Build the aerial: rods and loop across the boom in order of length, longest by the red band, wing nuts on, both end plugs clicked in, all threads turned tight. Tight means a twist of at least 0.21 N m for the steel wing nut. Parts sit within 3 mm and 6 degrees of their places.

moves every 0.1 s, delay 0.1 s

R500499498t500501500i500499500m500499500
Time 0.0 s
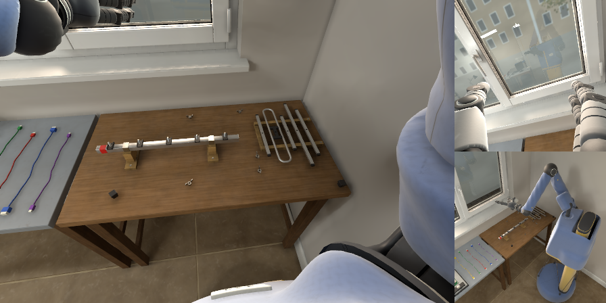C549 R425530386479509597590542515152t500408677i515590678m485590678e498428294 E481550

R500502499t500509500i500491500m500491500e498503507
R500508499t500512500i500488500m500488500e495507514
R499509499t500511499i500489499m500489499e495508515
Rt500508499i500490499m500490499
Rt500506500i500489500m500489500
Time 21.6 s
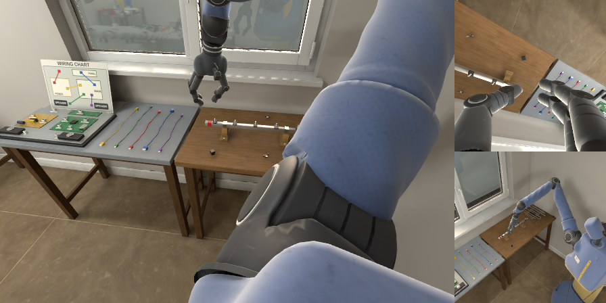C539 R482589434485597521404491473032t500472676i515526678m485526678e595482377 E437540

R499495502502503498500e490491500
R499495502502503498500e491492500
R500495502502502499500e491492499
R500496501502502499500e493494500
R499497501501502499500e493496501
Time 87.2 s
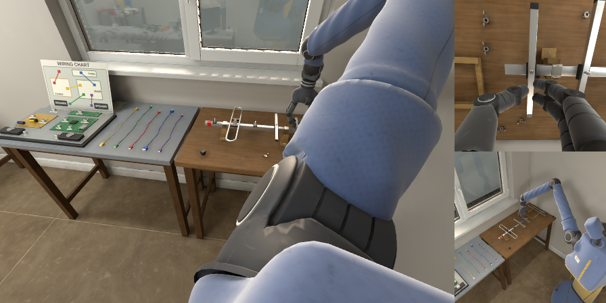C539 R586638470497600499402498518006t500486676i515514677m485514677e599486377 E437540

hold
hold
hold
Rt500513495i500489496m500489496
Rt500501500i500499500m500499500
Rt500499500i500501500m500501500
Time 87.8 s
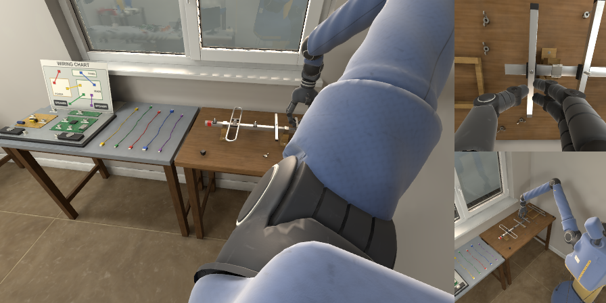C540 R586638470497600499402498518006t500486676i515514677m485515677e599486377 E437540

Rt500498500i500503500m500503500
Rt500497499i500503499m500503499
hold
Rt500498500i500502500m500501500
Rt500498501i500502501m500501501
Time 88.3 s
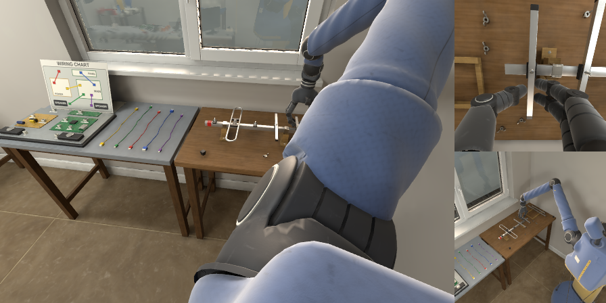C540 R586639470497600499402498518014t500482676i515517677m485518677e599486377 E437540

Rt500497501i500502501m500501501
hold
Rm500501500
hold
hold
R501496499
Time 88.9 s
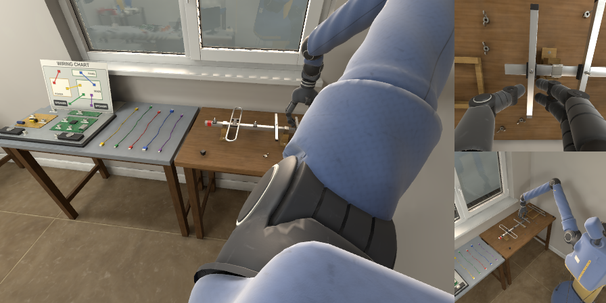C540 R586639470497600499402498518019t500479677i515520678m485520678e599486377 E437540

R502492499501500500500t500501500
R505486498503500499500t500504499i500497499m500498499
R510481498506500497500t500501500i500499500m500499500
R519476498510500495500t500503499i500497500m500497500
R527472497514500493500t500499501i500501501m500500501
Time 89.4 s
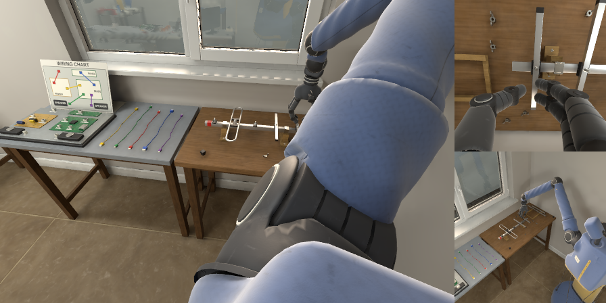C540 R589633470500600505402499518015t500481676i515518678m485519677e600482373 E437540

R536471497518500491500i500501500
R544473497519500490500i500501500
R551479498517500490500t500499500
R555485500514500491500
R556493501508500493500
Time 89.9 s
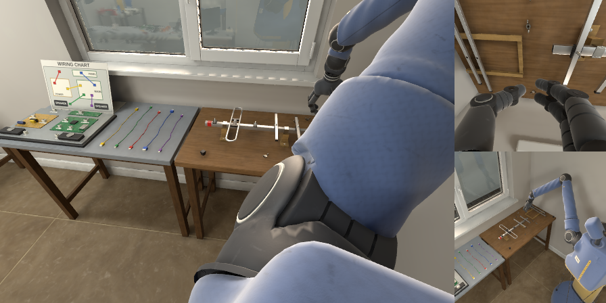C539 R612620471516592535402510519017t500480677i515519678m485519678e607470355 E437540

R557500501502500496500
R556509502496500500500
R554516502491500503500e506525521
R551524502487499507500e503534531
R546528503485499509500
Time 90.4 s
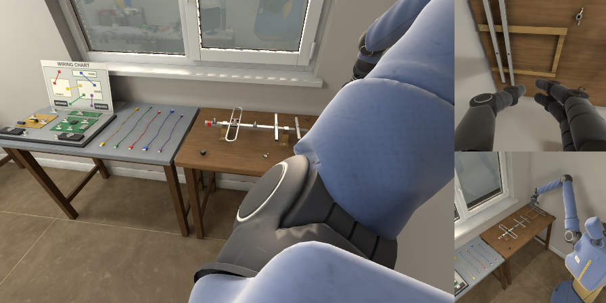C539 R639623472518593533402512518017t500479677i515519678m485519678e612475354 E437540

R539530503484500510500
R532530502485500509500
R523527501488500507500
R516522500491500505500
R509516500494500503500
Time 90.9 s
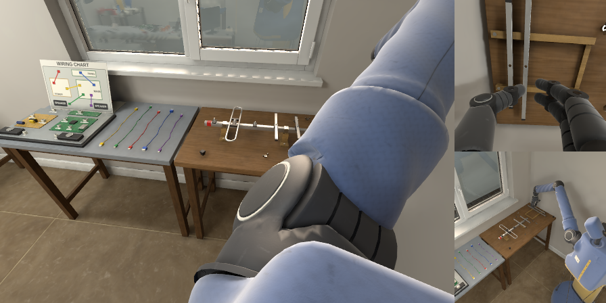C540 R660641473499600505401499515017t500479677i515519678m485519678e612497372 E437540

R504511500497500501500
R501506499499500500500
R501502499
hold
hold
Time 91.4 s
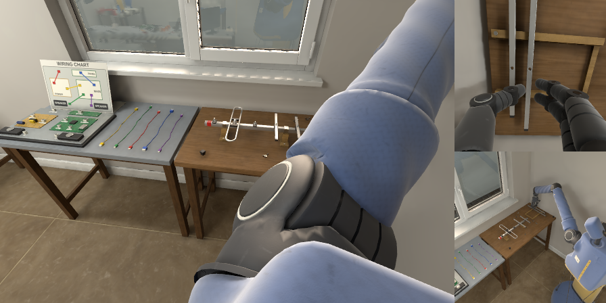C540 R662645473497600500401497515017t500479677i515519678m485519678e612506377 E437540

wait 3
R498498499
hold
hold
R499499499
hold
hold
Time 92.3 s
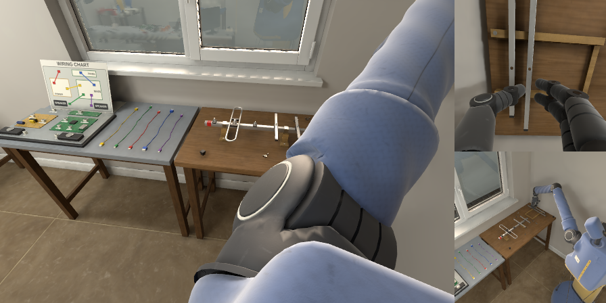C540 R662646473497600500401497515017t500479677i515519678m485519678e612506377 E437540

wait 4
R500505499
R501512500500500499500
R501515500
R500513499
R499509499
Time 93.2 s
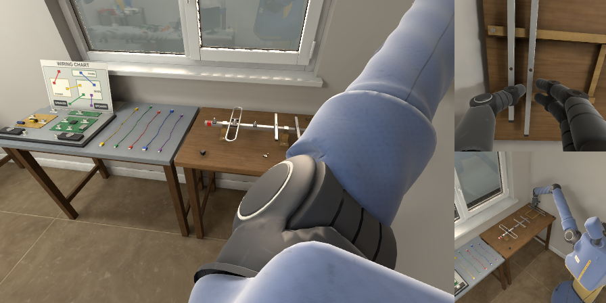C540 R662651473498600500401498515017t500479677i515519678m485519678e612509379 E437540

R499506499t500505500i500496500m500495500
R499504499i500495500
R499502499t500505500i500495500m500494500
Rt500501500i500495500m500498500
Rt500506497i500496498m500495498
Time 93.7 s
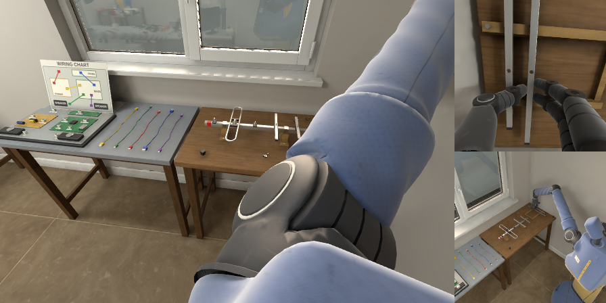C540 R662654473498600500401498515010t500483677i515515678m485516678e612512380 E437540

Rt500517492i500489495m500487494
Rt500526486i500481491m500480490
Rt500527486i500480491m500479490
R498496499m500479490
R497492499i500479490
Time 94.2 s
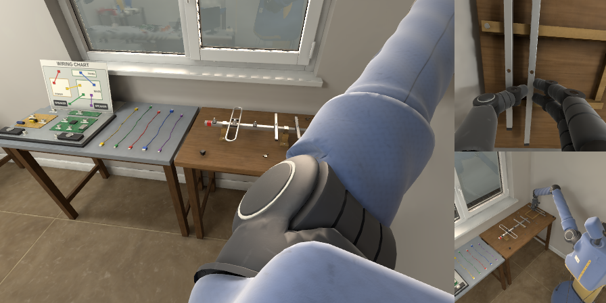C540 R662655473498600500401498515006t500485676i515514678m485514678e612512380 E437540

R495485499
R491479499
R483471500
R476465501
R468462501
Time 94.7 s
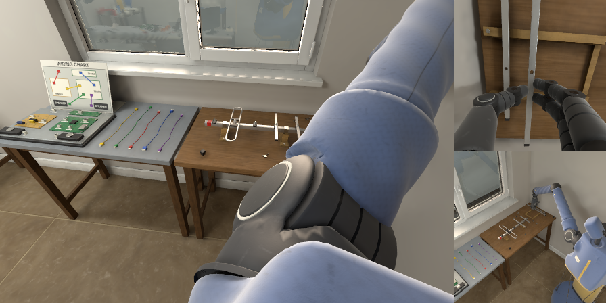C540 R658646473498600501401498515006t500486676i515514677m485514678e611504377 E437540

R461461502
R453465503
R448471503
R444479503
R441485504
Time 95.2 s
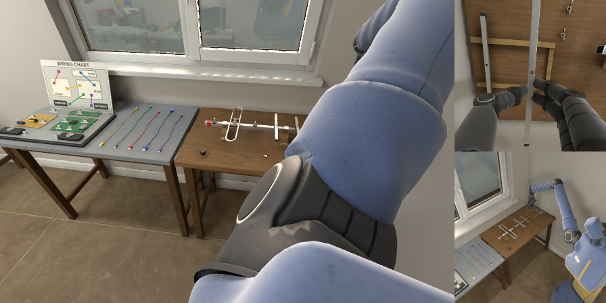C540 R639630475499600501401499515006t500486676i515514677m485514678e604488373 E437540

R439491504
R439494504e485498512
R439497504e485500513
R439498503e486503514
R438498503e486505514
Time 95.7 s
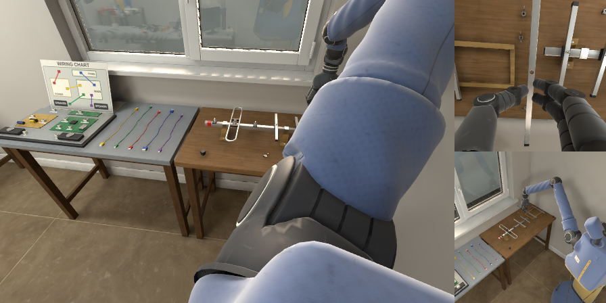C540 R604624477499600501401499516006t500486676i515514677m485514678e597481374 E437540

R438498504
R438498504
R439498503
R439498503
R439499503
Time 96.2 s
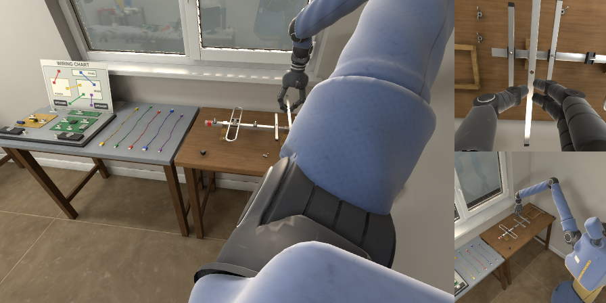C540 R571624479499600500401499516006t500486676i515514677m485514678e590481379 E437540

R439498504e480512521
R439498503e478512522
R439498503e477514522
R439498503500500501500e476515522
R439499503e474517523
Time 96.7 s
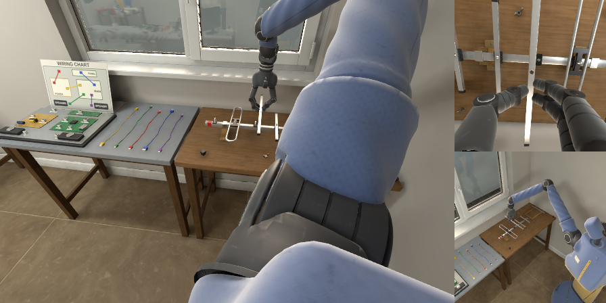C540 R538624482499600500401499516006t500486676i515514677m485514678e580484388 E437540

R440500503e472517523
R442501503e470517522
R443503503e468516521
R448504502
R455505502
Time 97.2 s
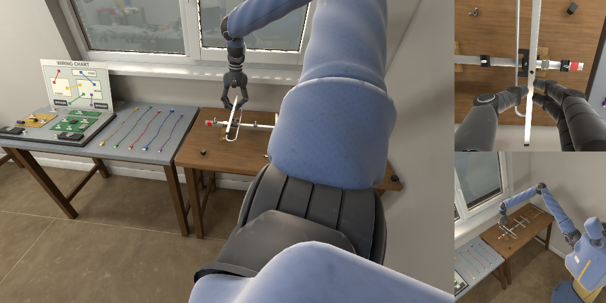C540 R509625484498600500401498516006t500486676i515514677m485514678e564490398 E437540

R465506501
R473507500
R482506499
R490505499
R496503499
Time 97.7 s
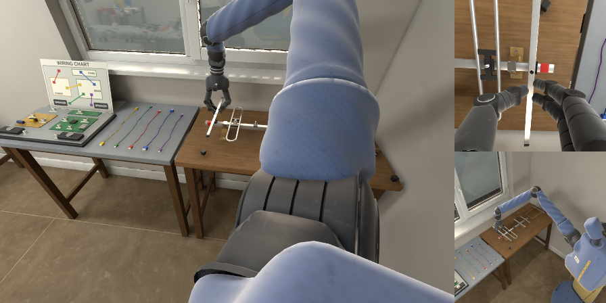C540 R489630485498600500401498516006t500486676i515514677m485514678e553494404 E437540

R498501499
hold
hold
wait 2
R501498498
R502498498
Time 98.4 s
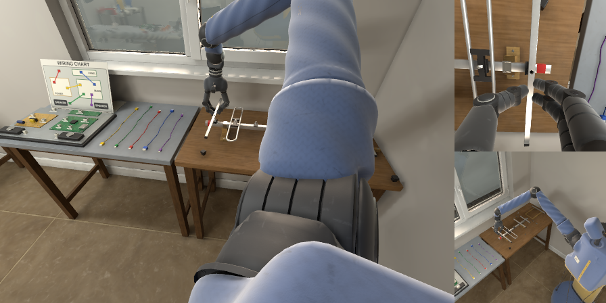C540 R487632485498600500401498516006t500486676i515514677m485514678e552496405 E437540

hold
R502497498
hold
hold
R500498499
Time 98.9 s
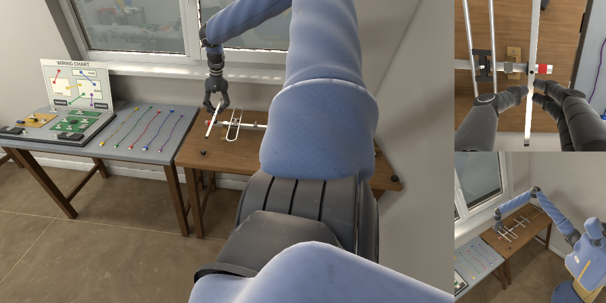C540 R488632485498600500401498516006t500486676i515514677m485514678e553496405 E437540

hold
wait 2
Rt500525488i500478490
hold
R501497497502500499500
R501497496503500499500
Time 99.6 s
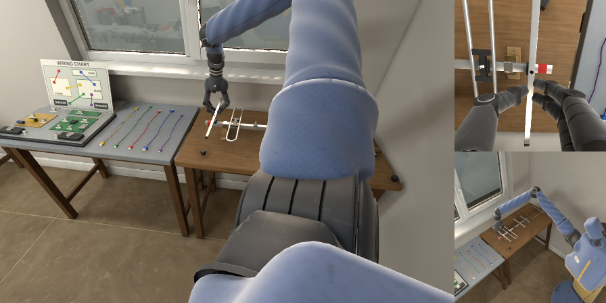C540 R487632485498600501401498516006t500486676i515514677m485514678e553496405 E437540

R501498496503500499500
R501500498
R500501499
R500502499
R500501498
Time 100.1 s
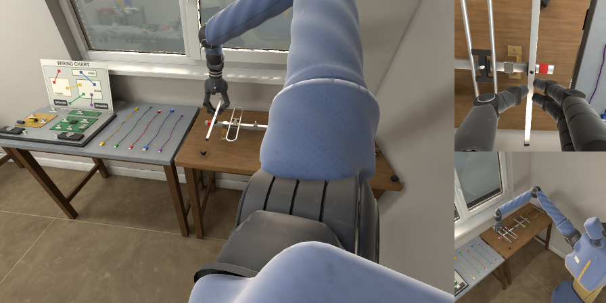C540 R488633485499600504401499516006t500486676i515514677m485514678e553495404 E437540

R501501498
R501501498
R500503498
R500503499
R501503499
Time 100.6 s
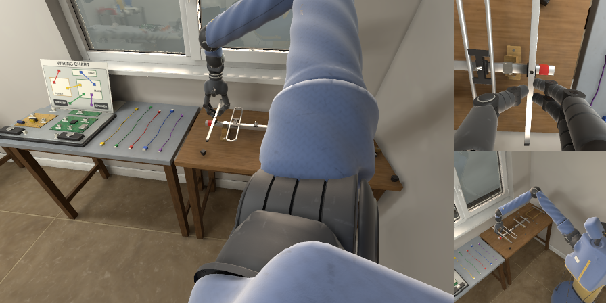C540 R488635485499600504401499516006t500486676i515514677m485514678e553496405 E437540

R501502498
R501501498
R500500498
R500501498
R501501498
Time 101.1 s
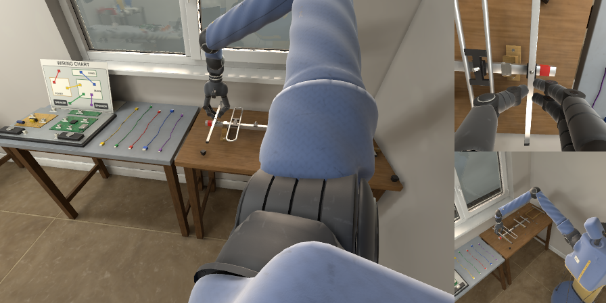C540 R488636485499600504401499516006t500486676i515514677m485514678e553497405 E437540

R501501498
hold
hold
R501500498t500520491i500482492m500482493
Rt500508497i500493497m500493497
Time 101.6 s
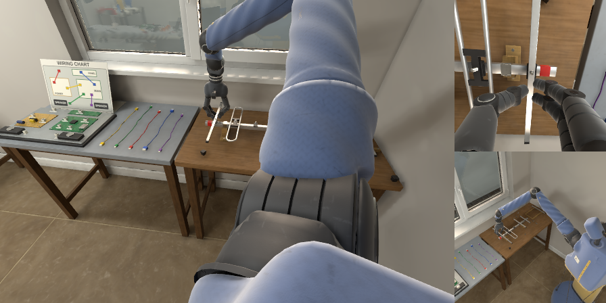C540 R488637485499600504401499516006t500486676i515514677m485514678e553498406 E437540

Rt500499500i500501500m500501500
Rt500498500i500502500m500502500
Rt500497500i500503500m500503500
Rt500496500i500503500m500503500
Ri500503500
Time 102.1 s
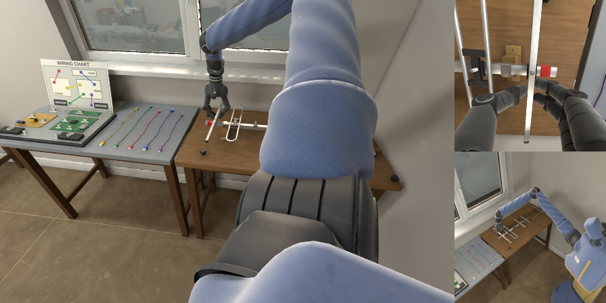C540 R488638485499600504401499516011t500483676i515517678m485517678e553498406 E437540

R500497499t500499500
R500497499
Rt500499500m500501499
hold
Ri500501500m500501500
Rt500499500
hold
R501496498
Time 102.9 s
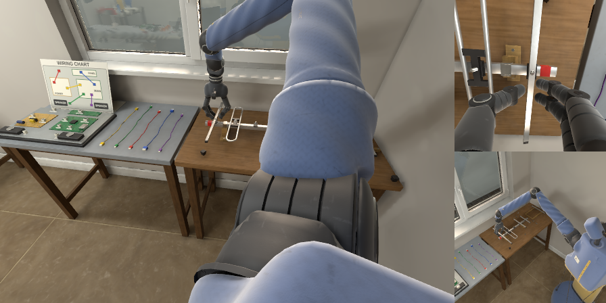C540 R488638485499600504401499516018t500479676i515520678m485520678e553498406 E437540

R502493498501500500500t500501500i500499500m500499500
R506487498503500500500t500503499i500498499m500497499e506495496
R511481497506500501500t500501500i500499500m500499500e513490492
R517477496509500501500t500503499i500497499m500497499e517479485
R523476495511500500500t500508497i500494498m500493498e515469479
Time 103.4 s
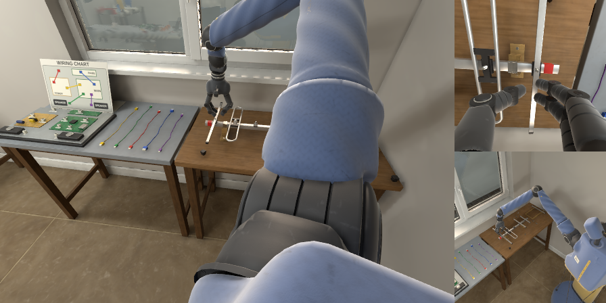C540 R491632484499600510401497515016t500480676i515519677m485518678e558494403 E437540

R529476495513500500500t500499501i500500501m500501501e510461474
R536477494515500500500m500503501e511459470
R543477493516500500500e521466469
R551480493515500500500e530477470
R557485493512501499500e530484473
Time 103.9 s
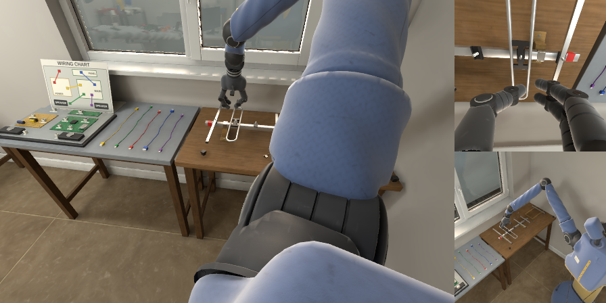C540 R510621483498594535401493514016t500480677i515518678m485519678e567473387 E437540

R560490494508501497500e525489477
R560494494504501496500e520491481
R561496494501501496500e516493484
R562497494500501496500e514495486
R561498494500501496500e513497488
